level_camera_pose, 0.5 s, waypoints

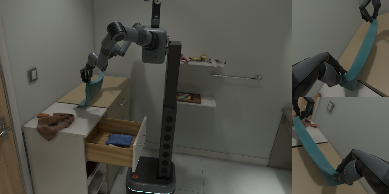R -352 565 1955, -4 100 -1, -97 -4 -23, 2, tips 16 32 125, 24 50 125, 6 51 126, -13 47 121. L -408 564 1639, -1 100 0, 77 1 -64, 0, tips 16 -37 124, 24 -55 125, 6 -54 125, -13 -47 121. Base. Camera 1735, 2 38 92, 100 -5 0
R412641739496600499403496477002t500500500i500500500m500500500r500500500 L398641660499600500577501436000t500500500i500500500m500500500r500500500 B500500500

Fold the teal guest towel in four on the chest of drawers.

R414627753499600499403499475000t503527491i499487495m500491495r499501500 L400626675499600500578500438000t503477491i499514494m500508496r500499500
